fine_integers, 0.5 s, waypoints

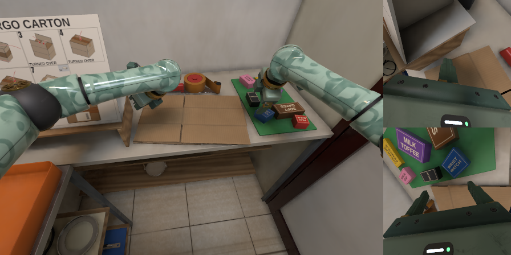R 685 -204 104, 41 1 -91, -91 -6 -41, 95. L 600 237 109, 21 62 -76, 86 -49 -16, 0. Base. Head 5 49. Camera 161 6 510, 66 6 -75, 9 -100 0
68462,-20375,10375,-20495,19220,-4326,9485,59973,23650,10925,-22569,-12309,-7070,0,0,0,0,865,8467

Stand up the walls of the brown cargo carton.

68500,-20357,9921,-20488,19218,-4322,9485,62066,26085,8382,-21083,-13480,-7705,0,13,12,-3,865,8467
